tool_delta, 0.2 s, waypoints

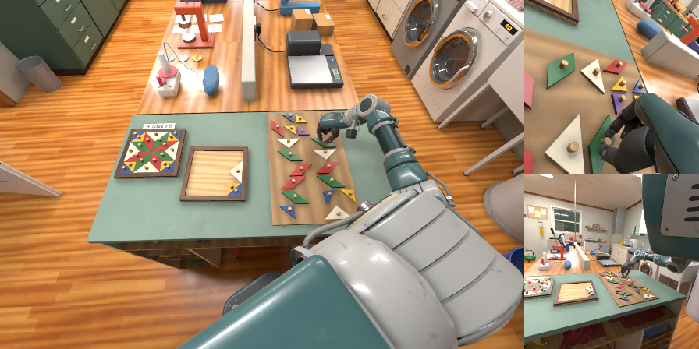R 240 659 531, 2 100 -1, -83 2 56, 2, tips 15 33 124, 16 58 125, 6 44 74, -10 40 66, -21 39 60. Base. Head -32 60. Camera 695, 0 87 49, 100 0 0

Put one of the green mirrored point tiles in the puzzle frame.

R502501483499500499498t500505499i500495499m500500497r500500498l500500498 B500500500 E501499
